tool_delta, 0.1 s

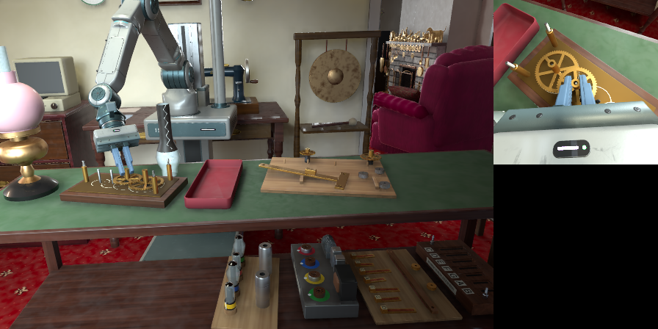R -328 330 915, 35 74 -58, -86 0 -51, 13. Base. Camera 398, -1 33 94, 100 3 0

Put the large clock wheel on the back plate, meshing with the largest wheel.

R499498502500499500488 B500500500
